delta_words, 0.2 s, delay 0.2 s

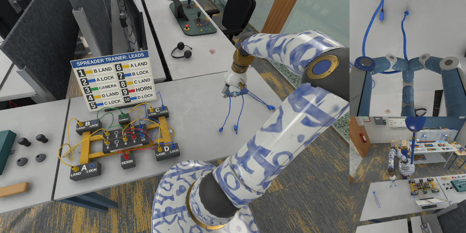R 248 544 507, -1 100 -1, -92 0 38, 0, tips 0 -7 132, 7 4 133, -5 3 132. Base. Camera 1584, 0 81 58, 100 0 0

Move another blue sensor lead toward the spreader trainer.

R left 70 down 72 away 13 ccw 4t500509493i487492489m510493490 B500500500
